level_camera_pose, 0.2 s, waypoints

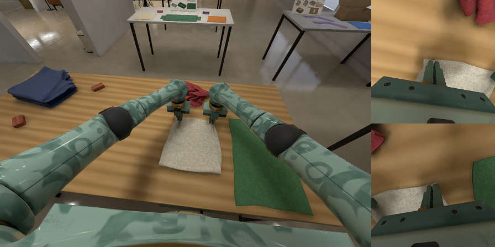R 141 567 447, 1 100 7, 99 0 -13, 4. L -32 567 468, 1 100 6, 99 -1 -15, 4. Base. Camera 1422, 0 80 60, 100 0 0
R535642362501600507599500487004 L492642367501600506599499485004 B500500500

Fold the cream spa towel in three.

R535641361502599512599500487002 L492641366502599511599499485001
